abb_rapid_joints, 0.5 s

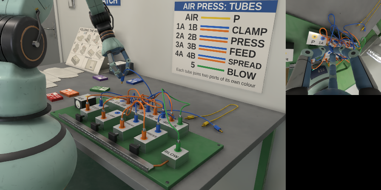R joints -18 30 104 -33 62 147, 428 24 148, -12 -51 -85, -26 -81 52, 12, tips 0 -21 147, 10 3 145, -10 3 145. Torso joints 292. Base. Camera -350 -575 406, 79 51 -34, 54 -84 0
MoveAbsJ [-17.9,30.2,104.1,-33.0,61.6,146.7], vmax, fine, tool0;
g_MoveTo 12.0;
Set_thumb [0.0,-21.1,146.6];
Set_index [10.2,2.9,145.0];
Set_middle [-9.8,3.3,145.0];
Set_torso [292.3];
Set_base [0.0,0.0,0.0];

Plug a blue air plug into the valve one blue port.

MoveAbsJ [-19.4,35.6,106.1,-38.1,60.4,154.8], vmax, fine, tool0;
g_MoveTo 0.0;
Set_thumb [0.0,-21.2,146.7];
Set_index [-0.6,1.2,139.8];
Set_middle [1.0,1.7,139.9];
Set_base [0.0,0.2,0.0];
